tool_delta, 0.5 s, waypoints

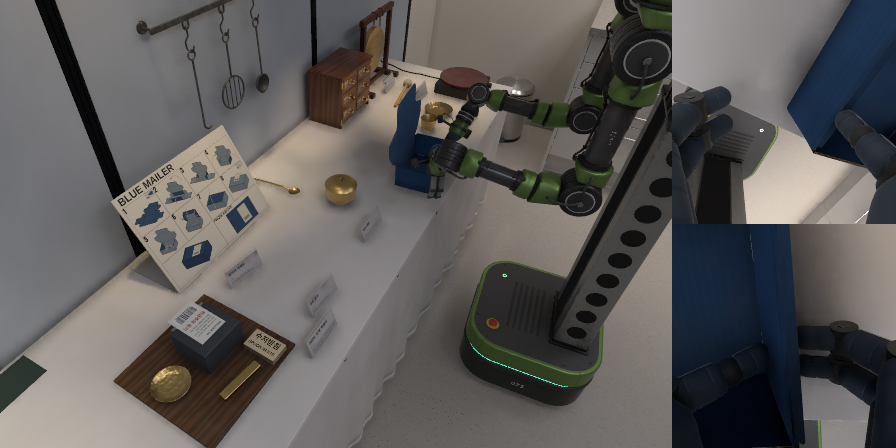R 403 976 1468, -29 95 13, 41 0 91, 14, tips 0 -17 127, 12 15 128, -12 15 128. L 317 929 1223, -2 96 29, -2 -29 96, 79, tips 0 49 146, 12 -47 146, -12 -47 146. Base. Camera 1006, 1 67 74, 100 -1 0

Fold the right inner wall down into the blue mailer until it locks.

R499500507500500500486t500512493i500491496m500491496 L499493514507499499484t500482500i500500500m500500500 B500500500
